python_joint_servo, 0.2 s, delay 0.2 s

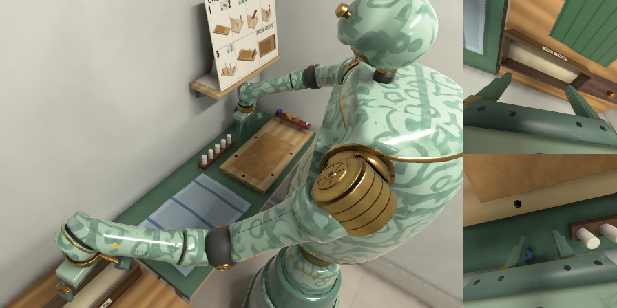R joints 44 53 -64 66 91 -76 45, 451 -452 43, 2 -1 -100, 21 98 0, 50. L joints 38 5 28 81 40 -126 16, 530 419 179, 26 -1 -97, 0 100 -1, 110. Torso joints 447. Base. Camera 125 608 882, 24 -70 -67, -92 -38 6
right.servo_j([0.776, 0.919, -1.123, 1.153, 1.580, -1.329, 0.782])
right.gripper.move(0.050)
left.servo_j([0.668, 0.086, 0.491, 1.409, 0.690, -2.206, 0.273])
left.gripper.move(0.110)
torso.move(0.447)
base.move(0.000, 0.000, 0.000)

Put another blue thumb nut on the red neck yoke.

right.servo_j([0.732, 0.955, -1.071, 1.111, 1.447, -1.078, 0.648])
